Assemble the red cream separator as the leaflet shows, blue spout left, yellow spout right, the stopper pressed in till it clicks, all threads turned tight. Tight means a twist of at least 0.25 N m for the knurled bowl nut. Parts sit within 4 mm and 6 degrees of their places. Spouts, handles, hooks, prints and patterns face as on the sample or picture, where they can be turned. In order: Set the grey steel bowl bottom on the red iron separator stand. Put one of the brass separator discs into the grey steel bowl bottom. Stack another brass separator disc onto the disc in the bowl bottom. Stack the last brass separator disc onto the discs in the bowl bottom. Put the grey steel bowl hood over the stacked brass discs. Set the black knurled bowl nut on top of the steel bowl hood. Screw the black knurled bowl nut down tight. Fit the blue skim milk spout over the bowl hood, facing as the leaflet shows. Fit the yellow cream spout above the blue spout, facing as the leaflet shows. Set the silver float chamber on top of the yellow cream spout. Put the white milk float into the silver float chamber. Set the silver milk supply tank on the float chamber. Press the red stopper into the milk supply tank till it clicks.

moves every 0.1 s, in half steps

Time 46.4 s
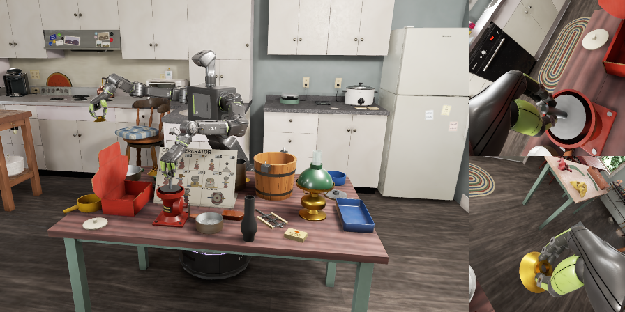C518 R307598737500600500406499465020t516528624i524560625m506564624r490543556l478542551e342572820 L427638606500600500569500572009t515468625i524442626m507445626r490457556l478458551e504597671

Lt500504500i500496500m500496500
L501496502t500510499i501488499m500486499r500501502l500501501
L501494502t500501500i499498499m500495499l500500503
L499484502t500510500i499489499m500487499r500502506l501502505
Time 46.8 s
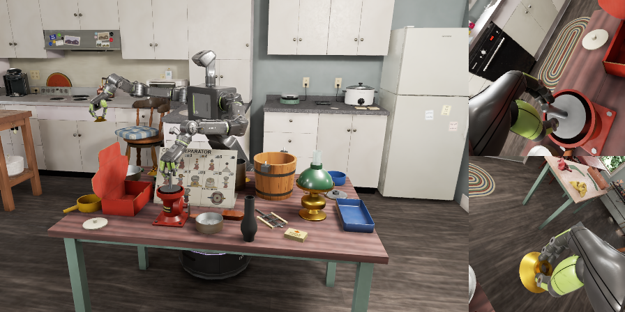C518 R307598737500600499406499465020t516528624i524560625m506564624r490543556l478542551e342572820 L427638606500600500569500572023t515473624i524435625m507435625r490458558l478459553e504597671

L498470506t500507500i499491500m500490500r500501504l500501503
L493452517i500492500m500492500l501502505
L485438531r500500502l501501503
L470432554
